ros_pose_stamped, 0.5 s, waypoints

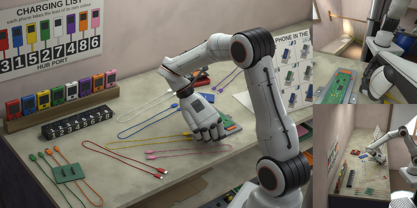R 367 -251 7, -23 -35 -91, -86 51 2, 0, tips 24 52 154, 26 77 157, 9 62 98, -14 58 87, -31 57 78. Camera -144 1156 1139, 39 -72 -57, -85 -52 8
pose: {position: {x: 0.3671, y: -0.2511, z: 0.0072}, orientation: {x: 0.488, y: -0.847, z: 0.095, w: 0.189}}
gripper: {position: 0.0000}
thumb: {thumb_x: 0.0243, thumb_y: 0.0523, thumb_z: 0.1541}
index: {index_x: 0.0261, index_y: 0.0770, index_z: 0.1571}
middle: {middle_x: 0.0094, middle_y: 0.0625, middle_z: 0.0976}
ring: {ring_x: -0.0145, ring_y: 0.0579, ring_z: 0.0866}
little: {little_x: -0.0306, little_y: 0.0573, little_z: 0.0782}

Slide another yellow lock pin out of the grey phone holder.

pose: {position: {x: 0.3844, y: -0.2564, z: 0.0078}, orientation: {x: 0.633, y: -0.745, z: 0.129, w: 0.169}}
thumb: {thumb_x: 0.0244, thumb_y: 0.0536, thumb_z: 0.1533}
index: {index_x: 0.0261, index_y: 0.0751, index_z: 0.1555}
middle: {middle_x: 0.0093, middle_y: 0.0625, middle_z: 0.0976}
ring: {ring_x: -0.0147, ring_y: 0.0582, ring_z: 0.0862}
little: {little_x: -0.0300, little_y: 0.0573, little_z: 0.0782}
